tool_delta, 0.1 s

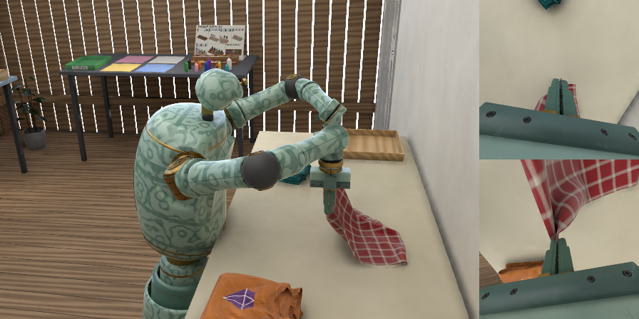R 239 719 1284, -1 100 -8, 99 0 -15, 2. L 298 721 1641, 4 94 33, 99 -9 13, 2. Base. Camera 919, -1 40 92, 100 3 0

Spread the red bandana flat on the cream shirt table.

R502474526507501499498 L501473524507501496498
